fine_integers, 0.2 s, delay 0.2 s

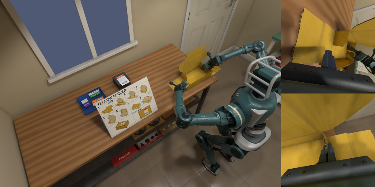R 562 -114 888, 55 0 -84, -1 -100 -1, 3. L 495 187 904, 41 -67 -62, -3 -69 73, 0. Base. Camera -163 1001 2095, 53 -31 -79, -56 -83 -5
56157,-11374,88833,-30072,204,-9016,267,49543,18736,90381,22809,1792,4993,0,0,0,0

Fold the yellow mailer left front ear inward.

56205,-11492,87913,-29936,348,-9427,505,43024,18151,89713,23734,1279,3898,410,-6,6,0
